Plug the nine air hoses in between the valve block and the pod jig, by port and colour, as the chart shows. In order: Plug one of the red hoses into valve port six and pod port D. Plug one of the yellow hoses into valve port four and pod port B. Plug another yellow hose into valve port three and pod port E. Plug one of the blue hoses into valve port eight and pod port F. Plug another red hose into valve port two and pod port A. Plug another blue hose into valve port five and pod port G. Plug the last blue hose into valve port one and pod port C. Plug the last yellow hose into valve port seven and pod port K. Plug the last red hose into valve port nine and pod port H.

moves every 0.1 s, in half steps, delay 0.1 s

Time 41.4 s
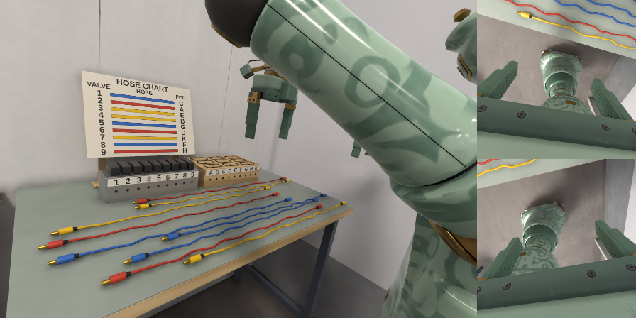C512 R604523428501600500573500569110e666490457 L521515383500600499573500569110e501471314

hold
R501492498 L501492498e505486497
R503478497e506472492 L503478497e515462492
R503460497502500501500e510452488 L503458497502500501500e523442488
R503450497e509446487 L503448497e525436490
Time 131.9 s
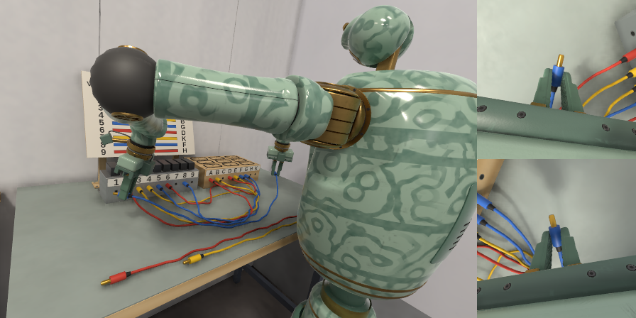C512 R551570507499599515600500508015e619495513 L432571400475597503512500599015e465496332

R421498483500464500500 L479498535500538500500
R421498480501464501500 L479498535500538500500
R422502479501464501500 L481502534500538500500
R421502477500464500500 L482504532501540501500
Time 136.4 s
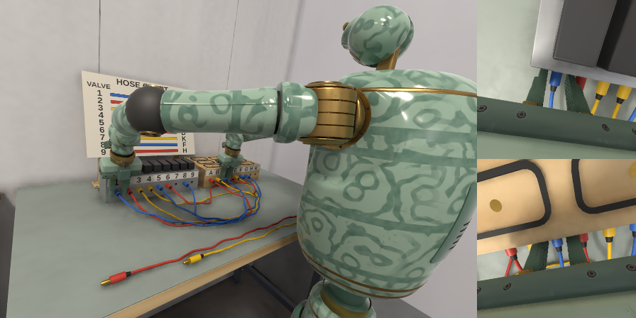C512 R498584503490599512575500566027e572509488 L414585427483597520575500566027e462507360

R501498499 L499498499
R503486497 L501486499
R504472496 L504470496
R508452491 L508450491
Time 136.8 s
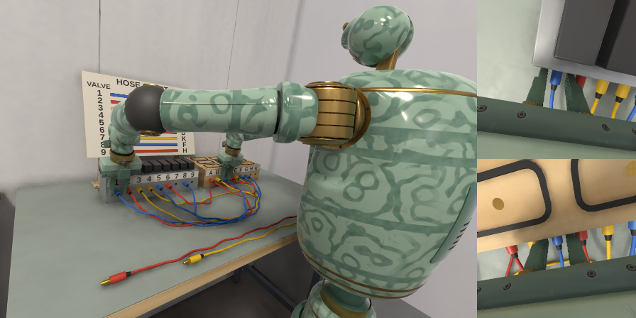C512 R498581502490599512575500566027e573507489 L414582427483597520575500566027e462505359

R511440488 L512440487
R511452488 L512454487
R509472490 L509474490
R505490494 L504490496
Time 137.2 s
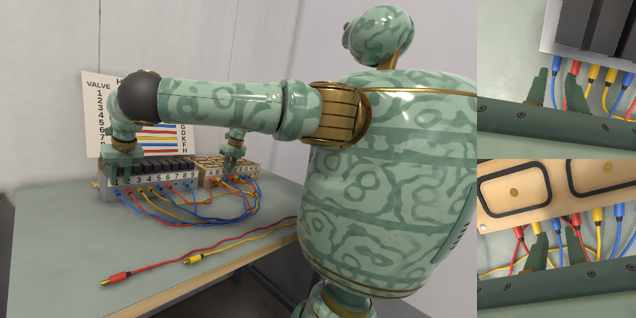C512 R500572500489599512575500566027e576500493 L416573424483596520575500566027e461501353

L501496499
hold
hold
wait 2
B497500500
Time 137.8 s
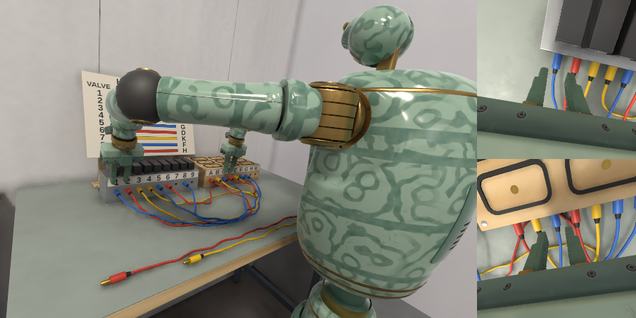C512 R500572500490599512575500566027e576500493 L416572424483597520575500566027e461501353

B486500499
B471501499
B458502499
B448502498
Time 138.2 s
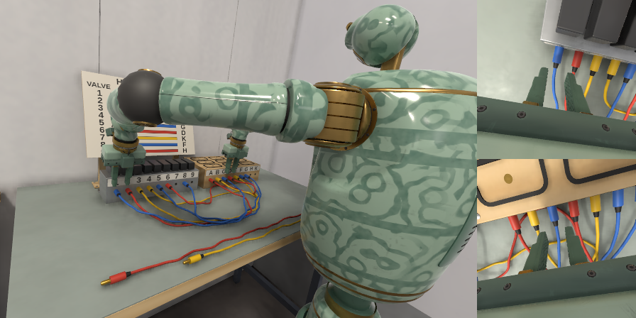C512 R506572494490599511575500566027e583500484 L421573419483597519575500566027e468501345

B443502498
B443502498
B447501498
B455501499
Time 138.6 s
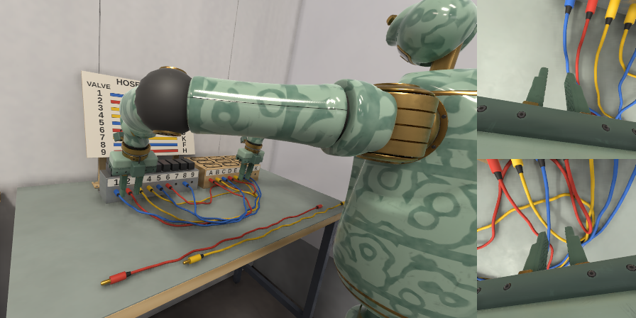C512 R522572476490599512576500565027e599500466 L437572401483597520576500565027e483501328

B468501499
B483501500
hold
hold
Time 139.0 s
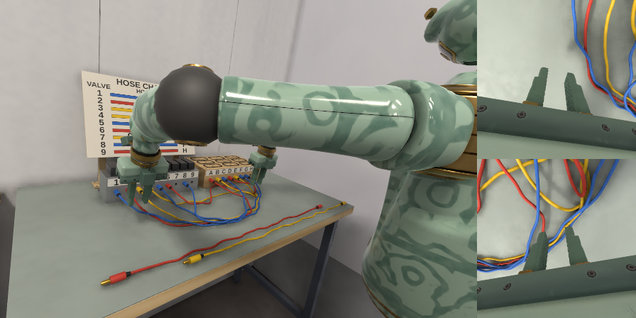C512 R530571467490599512576500565027e605500459 L445572392483596520576500565027e489501321

hold
hold
hold
hold
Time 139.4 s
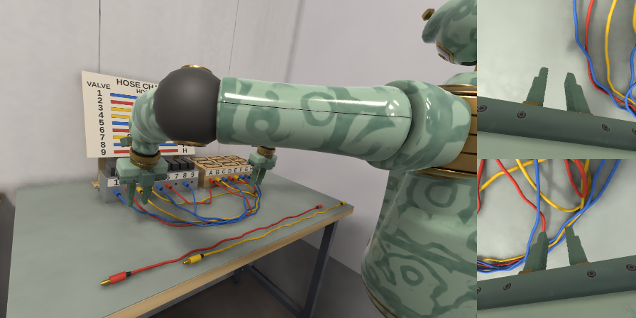C512 R529572467490599512576500565027e605500459 L444572392483597520576500565027e489501321

R519500506 L514500493500498500500
R543498511500502500500 L532498485500496500500
R574494522500508500500 L550494477500486500500
R595496528500512500500 L561494473500478497500
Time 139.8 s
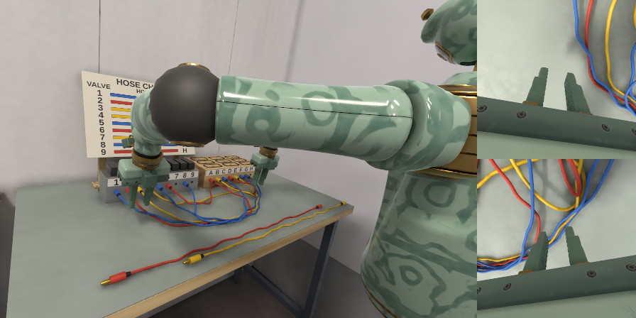C512 R535572469490599512577500564027e612498466 L448572390482597519574500567027e489500316

R604496533500518500500 L559496472500474497500
R605496531501524498500 L551498475498472496500
R605496531501528498500 L543500479498470496500
R607498533503532500500 L540500482500470497500
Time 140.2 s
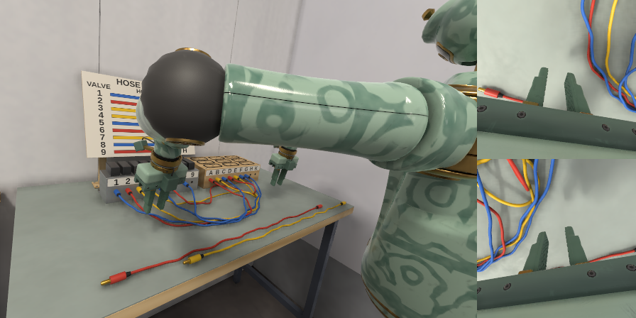C512 R557571475492599515585499553027e632494476 L460571385481597515559499581027e490498309

R605500531501536498500 L539498483500472497500
R601498530501538498500 L536498484498472496500
R594498529501538498500 L533500484498472496500
R590500528503538500500 L532502485500472497500
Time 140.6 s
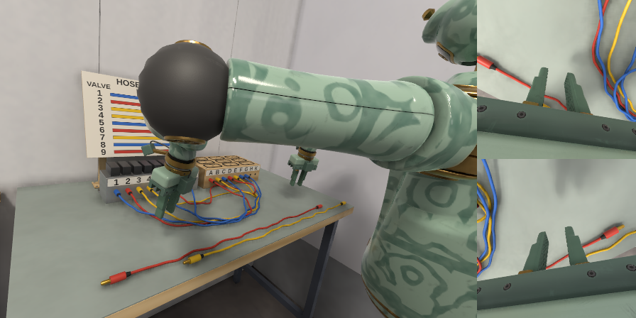C512 R578570482496598518596499529027e650493480 L468571382480597511540499591027e490497307

R584500526503538500500 L530502484500472497500
R582502524503538500500 L529502485500472497500
R579502522503538497500 L527502487500472497500
R577502522503538497500 L529502488498472496500
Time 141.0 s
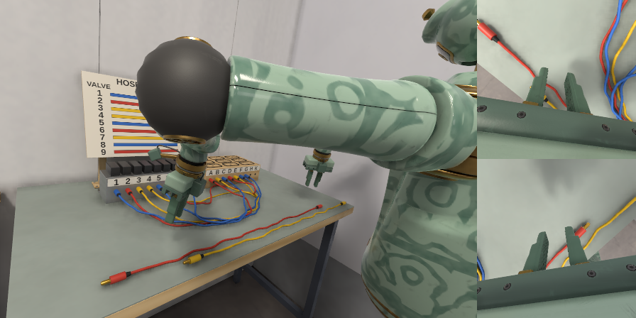C512 R596571487501598520600499501027e665493480 L474572378479598506521498598027e490497306

R572502524503538500500 L527502487498472496500e499488504
R571504522503538500500 L527504487500472497500e500490500
R569504521503538500500 L526504488500472497500
R568504520503536500500 L525506487500472497500
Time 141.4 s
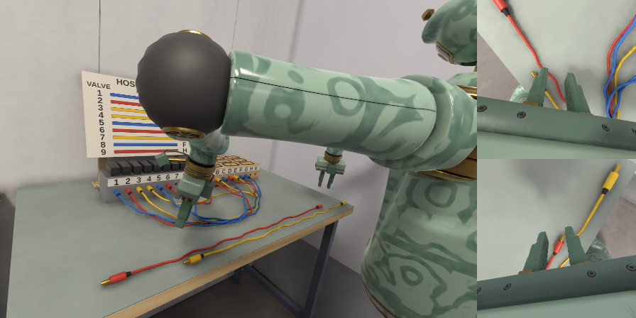C512 R611571492507598521596498473027e676493478 L480572376481598502499498600027e490495306

R566506518501536498500 L525508487500472497500
R565508520501536498500 L525508487498470496500
R564510519504538498500 L525510490498472496500
R562514517504538498500 L525514490500472497500
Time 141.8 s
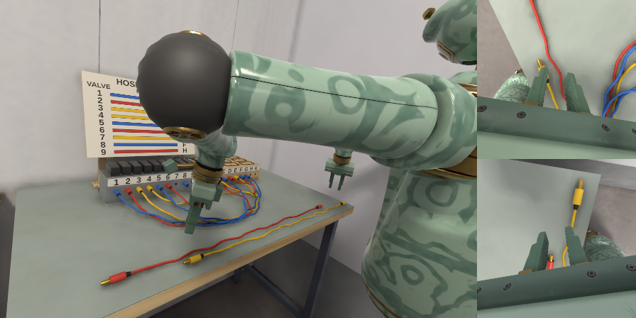C512 R625573496513597520586499448027e686495475 L485574373483599497478499597027e490496307

R559520517503536500500 L523520489500472497500
R556526518503534500500 L521524489500474497500
R540526512503526500500 L514526493498482499500
R522524506501514498500 L508524497500490500500
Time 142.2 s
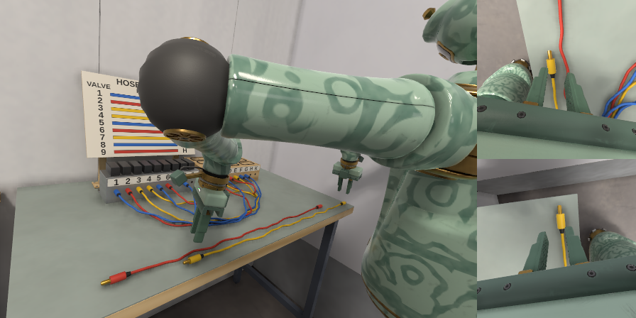C512 R637578500518597518569500428027e691497473 L489579371486599494459500591027e490497308

R509514502 L504514498500496500500
R503504500500500500500
hold
L500498500
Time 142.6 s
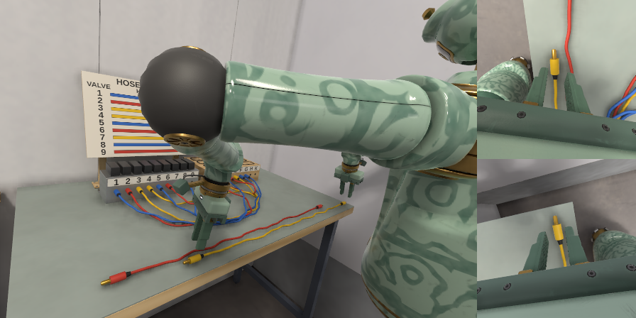C512 R639580500519597517566500425027e692498473 L490581371486599493457500590027e490498309

hold
hold
R497516497500502500500 L501514496500500500505
R494532495 L501532493
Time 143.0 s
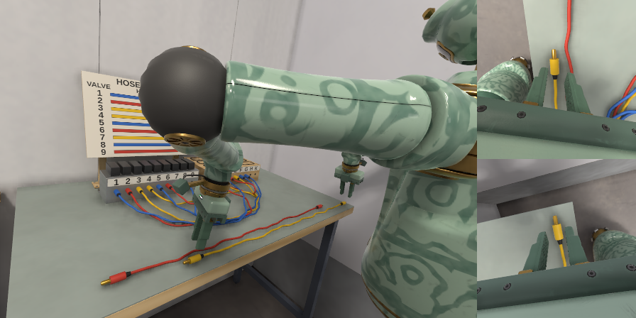C512 R639581500519597517566500425027e691498473 L490581371486599493457500590027e490498309

R494546495 L501546493
R495548496 L498548496
R498538499 L500536497
R500520500 L501520498
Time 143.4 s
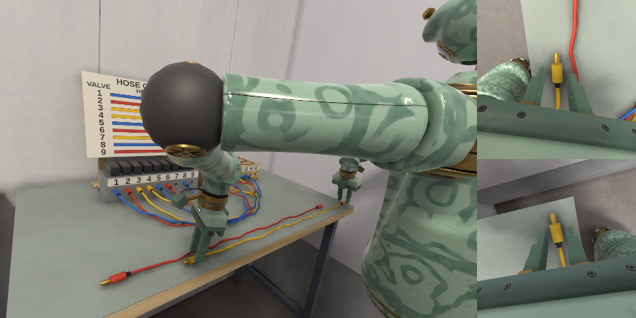C512 R638590499520597517566499425027e687502474 L490591370486599493457501590032e490502311

R501508498502500501500 L501508498
hold
hold
hold
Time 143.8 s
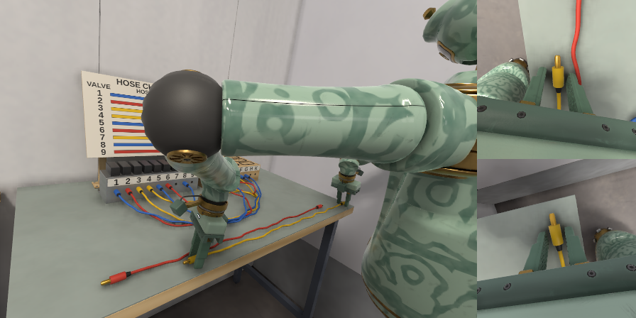C512 R638592500519597517566500425026e687502474 L490592370486599493457500590032e490503311

R501502498500500500474 L500502500501500498468
hold
hold
hold
